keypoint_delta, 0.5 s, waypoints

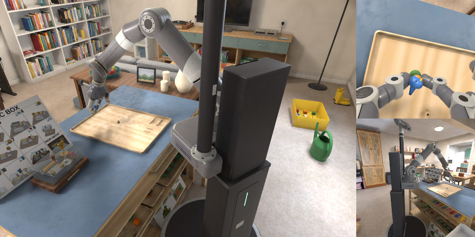R -469 651 1128, -33 93 17, 27 -8 96, 12, tips 0 -19 175, 30 97 175, 0 16 177, -30 102 174. Base. Camera 1566, 0 54 84, 100 0 0

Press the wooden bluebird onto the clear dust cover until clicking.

R496471347475488501485503466t500512495i500500500m500482493r500507496 B500500500
